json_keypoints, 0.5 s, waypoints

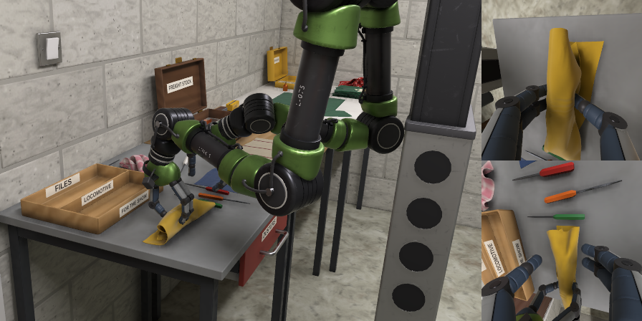R 417 -51 903, 31 0 -95, -95 0 -31, 60, tips 0 -39 146, 12 38 147, -12 38 147. L 437 73 840, -33 -1 -95, 95 1 -33, 24, tips 0 19 145, 12 -23 147, -12 -21 147. Base. Camera -102 1063 1381, 34 -88 -33, -93 -37 5
{"right": {"points": [380.3, -51.2, 1017.2, 455.3, -51.3, 915.4, 379.4, -51.7, 890.7], "thumb": [0.0, -39.1, 145.5], "index": [11.5, 37.7, 146.8], "middle": [-11.5, 38.1, 146.7]}, "left": {"points": [475.6, 74.0, 953.3, 457.5, 73.2, 832.7, 415.7, 72.9, 847.1], "thumb": [0.0, 19.4, 145.2], "index": [11.5, -22.8, 146.8], "middle": [-11.5, -21.2, 146.5]}, "base": [0.0, 0.0, 0.000]}

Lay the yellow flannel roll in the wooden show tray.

{"right": {"points": [331.7, -21.5, 992.0, 432.8, -20.7, 915.9, 366.6, -21.0, 870.3], "thumb": [0.0, -38.6, 145.5], "index": [11.5, 37.5, 146.8], "middle": [-11.5, 37.8, 146.7]}, "left": {"points": [513.0, 74.3, 935.9, 450.0, 73.9, 832.7, 426.9, 73.7, 851.0], "thumb": [0.0, 2.3, 138.0], "index": [11.5, -9.0, 142.4], "middle": [-11.5, -7.8, 142.2]}, "base": [0.3, 0.0, 0.000]}
